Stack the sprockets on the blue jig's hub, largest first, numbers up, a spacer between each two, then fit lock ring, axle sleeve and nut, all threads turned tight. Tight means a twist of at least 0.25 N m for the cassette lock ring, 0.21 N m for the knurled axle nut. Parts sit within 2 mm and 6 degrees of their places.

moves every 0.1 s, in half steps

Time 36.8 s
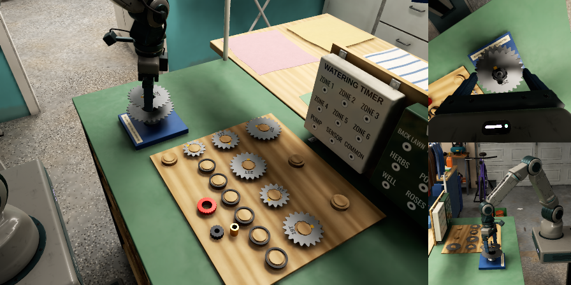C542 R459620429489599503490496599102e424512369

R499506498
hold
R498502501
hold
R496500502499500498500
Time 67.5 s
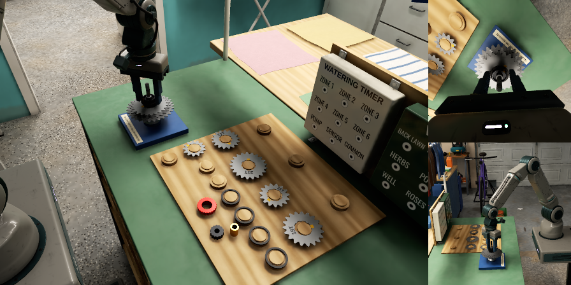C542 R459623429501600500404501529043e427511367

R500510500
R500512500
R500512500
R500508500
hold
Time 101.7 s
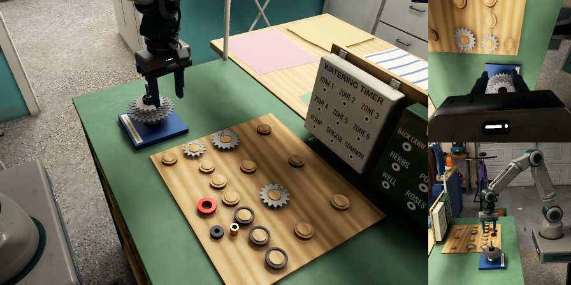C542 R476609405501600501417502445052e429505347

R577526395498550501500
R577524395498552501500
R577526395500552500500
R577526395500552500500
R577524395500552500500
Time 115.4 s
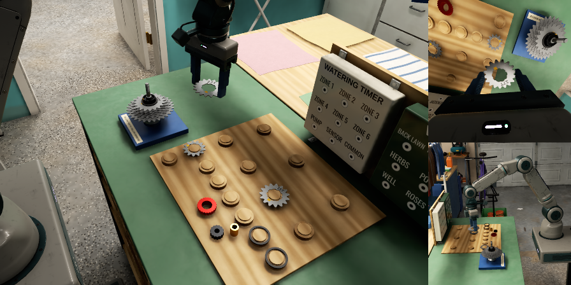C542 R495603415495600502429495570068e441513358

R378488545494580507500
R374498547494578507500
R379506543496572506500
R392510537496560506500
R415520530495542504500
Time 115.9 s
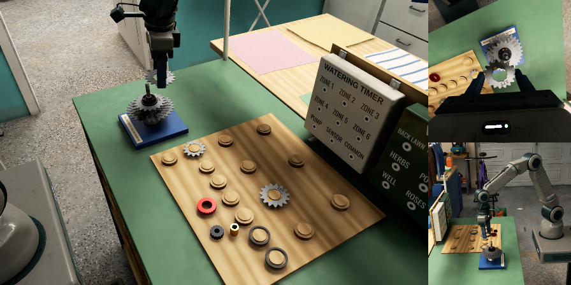C542 R465604426491600502482497598068e427508360

R441532521497526503500
R466552512499514503500
R483566505
R493560503
R498542501
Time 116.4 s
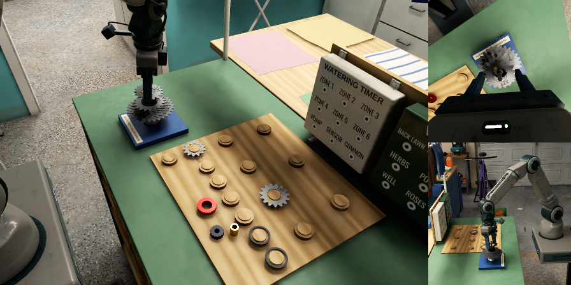C542 R459616429489599501491498600068e427511365

R499520498
hold
hold
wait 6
R500502500
R501506502
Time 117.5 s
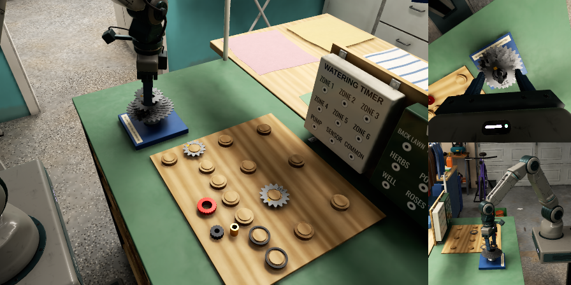C542 R459619429490599502490497599068e428511366

R501510502
R500508500
R497506499
hold
R498502501
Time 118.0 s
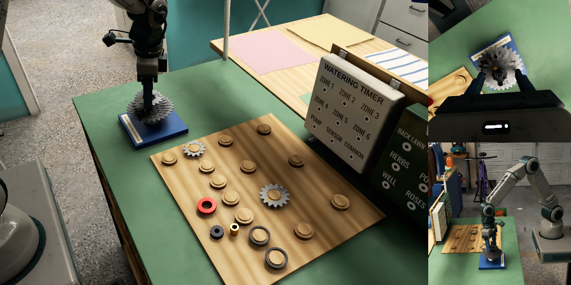C542 R459621429490599502490497599068e428512367

R498500501
R498502501499500498500
R498502501499500494500
R500504500499500492500
R500506500498500490500
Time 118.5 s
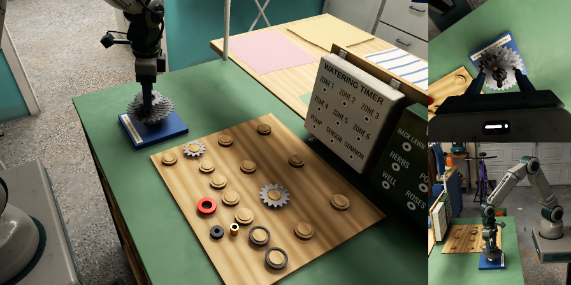C542 R458621429492600501490498600068e427512367

R500510500497500488500
R500510500497500488500
R500508500498500490500
hold
hold
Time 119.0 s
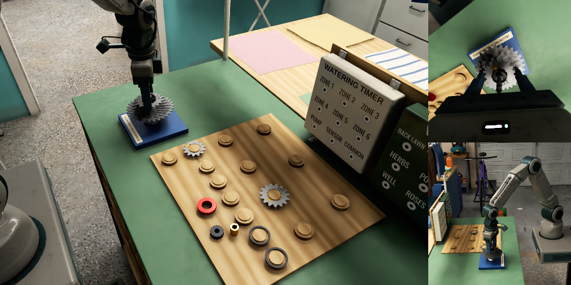C542 R458623429502600499490501600068e424512369

hold
R500500500500500500510
hold
hold
hold
R501488497
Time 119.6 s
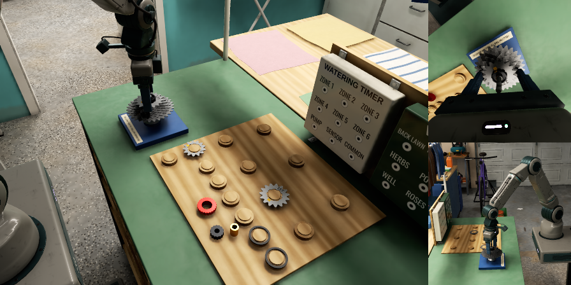C542 R458623429502600499490501600078e424512369

R501470497
R503442497
R508418492
R518420475500502500473
R536444452500504500500
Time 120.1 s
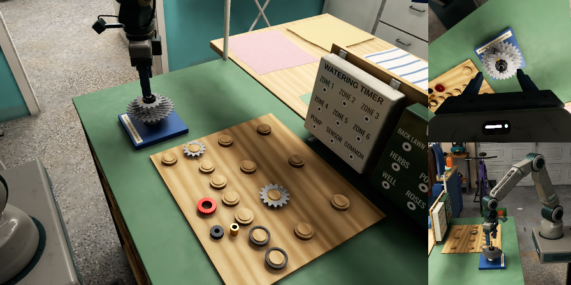C542 R460609427502600499491501600061e421508361

R554478427500508500500
R570504405500510500500
R577518391500514500500
R580522388501516502500
R580522388500518500500
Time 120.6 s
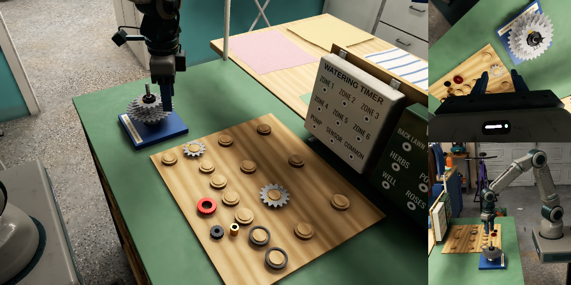C542 R477609403501600500500500600051e423505351

R580524388500518500500
R580522388500516500500
R580524388500518500500
R583522389500518500500
R581524389500518500500
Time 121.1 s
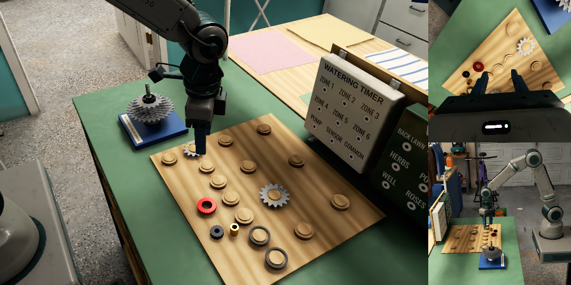C542 R497615375501600500516500599051e431506346

R581524389500516500500
R578524388500516500500
R579526390499516498500
R576534394499514498500
R563550412500510500500
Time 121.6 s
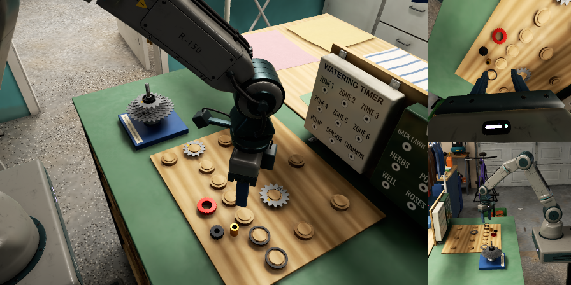C542 R515620349501600500528500596051e446511343

R545568437500506500500
R524570466
R512556486
R503532497
hold
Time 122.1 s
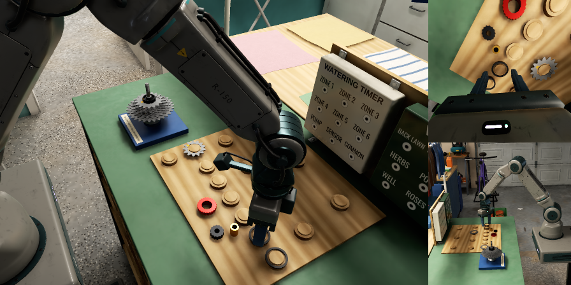C542 R523635338500600500532500595051e458519341

R498502501
hold
hold
R500500500
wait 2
R500512500
R498524501
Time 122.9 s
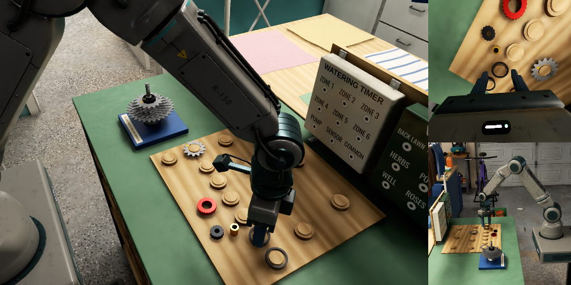C542 R523636338501600500532500595051e458519342

R499526503
R501518502
hold
R500504500
R500500500
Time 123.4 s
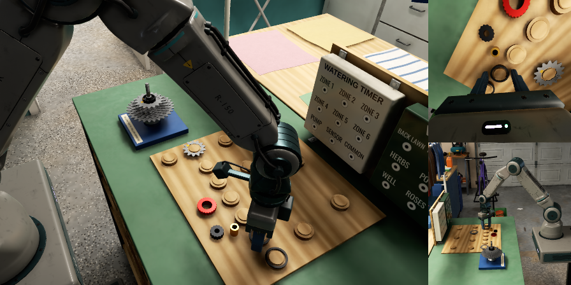C542 R523641338501600500532500595051e461521342

R500500500500500500482
hold
hold
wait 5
R500480500500498500500
R500454500500496500500
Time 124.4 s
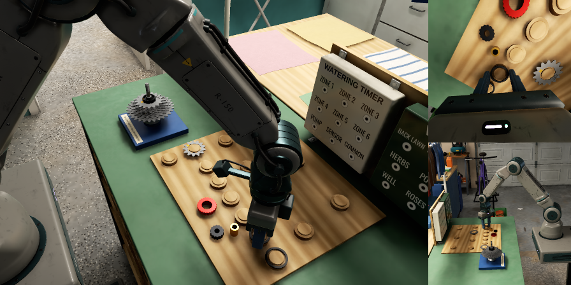C542 R523638338501600500531500595043e460520342

R500416500500492500500
R499388503500486500500
R492370512500482500500
R482370525500478500500
R464392552500478500500
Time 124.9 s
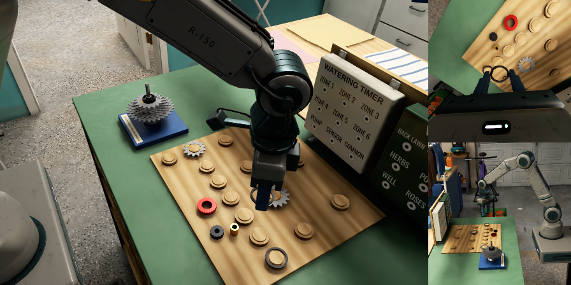C542 R521609341501600500517500598043e445510339

R446420577501476502500
R428456600499476503500
R421482610498474501500
R417498616500474500500
R417502616500474500500
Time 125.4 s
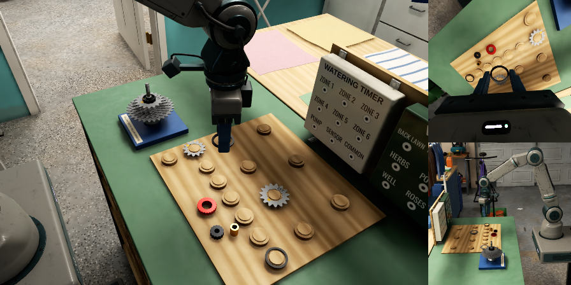C542 R502601368501600500496500600043e429504340

R416504614501474502500
R419504615501474502500
R418504613501474502500
R419502615502474499500
R416502614502476499500
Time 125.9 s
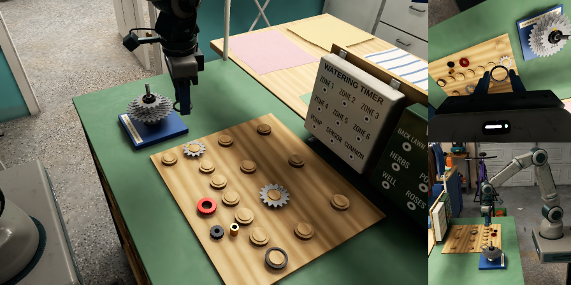C542 R482602397501600500473500596043e423503345

R417504616500476500500
R416504614501478502500
R420506612501480502500
R429516598500484500500
R444532578500488500500
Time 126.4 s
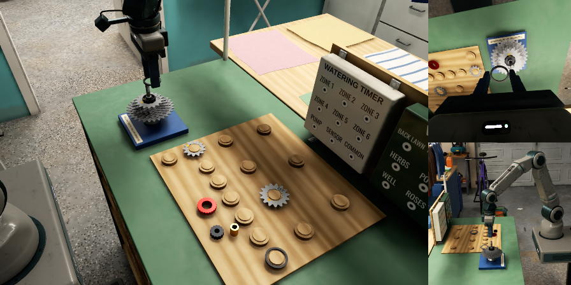C542 R462605424501600499457501590043e423506356

R464552548
R483566522503496501500
R496562506
R501544502
R500522500
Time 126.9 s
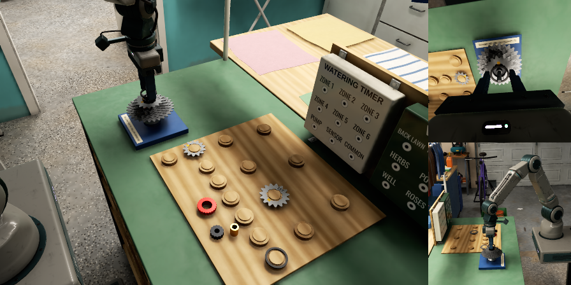C542 R459618429501600500455500589043e426510364

hold
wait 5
R500502500
R500506500
R501510497
R501510497
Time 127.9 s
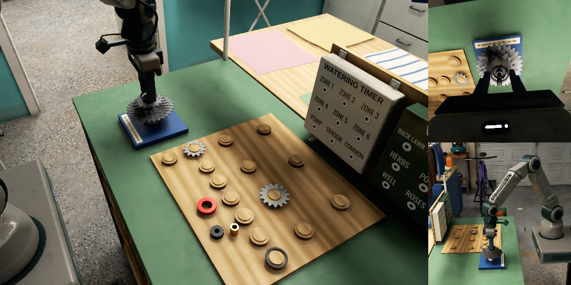C542 R459619429501600500455500589043e426511365

R500508500
R500508500
R500510500
R500510500
R500508500
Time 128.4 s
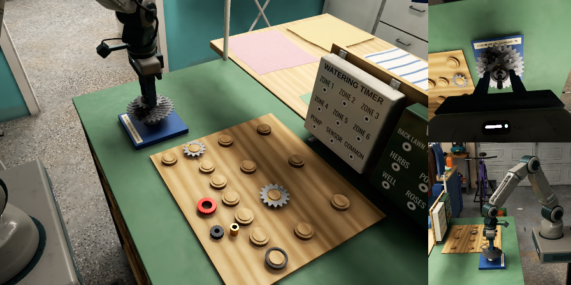C542 R459622429501600500455500589043e427511366

hold
hold
R500500500500500500510
R500500500500502500509
hold
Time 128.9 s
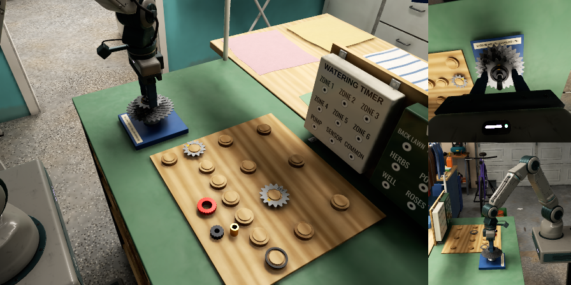C542 R459622429501600501455500589052e427511366

R499500498500500500500
R499498498
R500480500
R502458499
R508430494
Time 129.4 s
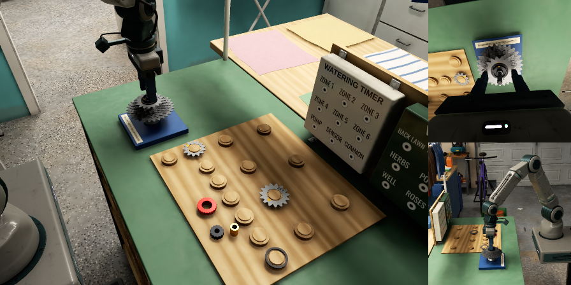C542 R459617429501600501455500589052e426510364

R518418486500500500519
R541436468500494500500
R562468447500488500500
R586500426498480501500
R598516415498476501500
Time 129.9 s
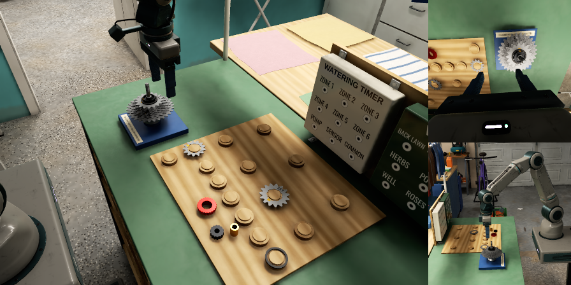C542 R473607416501600500446500584071e426507355

R605526410500472500500
R608528411500470500500
R605526410499468498500
R605526410499468498500
R605526410500468500500
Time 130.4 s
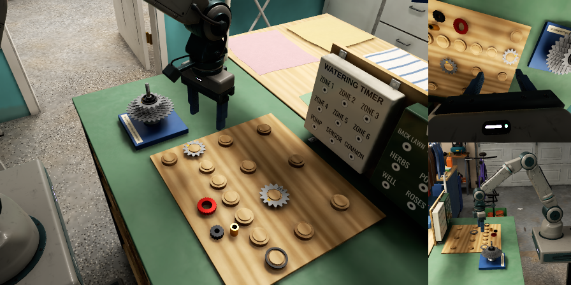C542 R500613393501600500426500567071e437509350

R607526409500468500500
R607528409500468500500
R603528410499470498500
R600534414499474498500
R594544421501478497500
